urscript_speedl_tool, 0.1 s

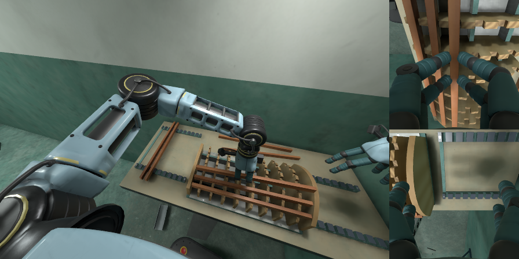R 524 392 206, 0 100 0, 96 0 -28, 112, tips 19 -66 131, 19 66 131, -19 66 131, -19 -66 131. L 180 467 231, 12 99 -6, 30 3 96, 5, tips 19 11 130, 19 -11 130, -19 -10 130, -19 11 130. Base. Camera 619, 0 70 71, 100 0 0

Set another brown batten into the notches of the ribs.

speedl(in_tool([0.000, 0.000, 0.000, 0.00, 0.00, 0.00]), a=5) # right
rq_move(0) # right
set_thumb([0.000, 0.000, 0.000]) # right
set_index([0.000, 0.000, 0.000]) # right
set_middle([0.000, 0.000, 0.000]) # right
set_ring([0.000, 0.000, 0.000]) # right
speedl(in_tool([0.000, 0.022, 0.045, 0.59, -0.03, 0.01]), a=5) # left
rq_move(255) # left
set_thumb([0.000, 0.000, 0.000]) # left
set_index([0.000, 0.000, 0.000]) # left
set_middle([0.000, 0.000, 0.000]) # left
set_ring([0.000, 0.000, 0.000]) # left
set_base([0.000, 0.000, 0.00])
